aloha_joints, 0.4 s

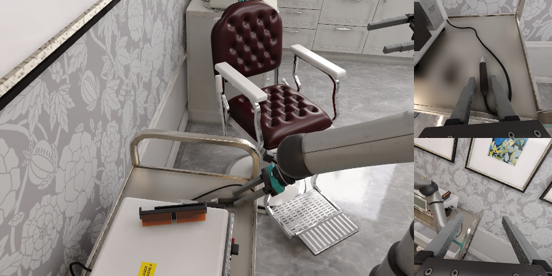R joints 14 27 18 144 -92 79 -26, 340 -85 1279, 50 85 -17, 86 -45 25, 80. L joints 57 30 -113 84 -161 90 141, 421 272 845, 45 66 -61, 82 -57 -1, 32. Torso joints 378. Camera -47 753 1609, 61 -47 -63, -60 -80 2
[0.987, 0.532, -1.978, 1.472, -2.817, 1.564, 2.465, 0.40, 0.246, 0.466, 0.317, 2.509, -1.612, 1.383, -0.462, 1.00, 0.378]

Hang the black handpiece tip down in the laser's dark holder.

[0.963, 0.509, -1.981, 1.417, -2.826, 1.532, 2.471, 0.40, 0.244, 0.465, 0.316, 2.508, -1.612, 1.383, -0.465, 1.00, 0.378]
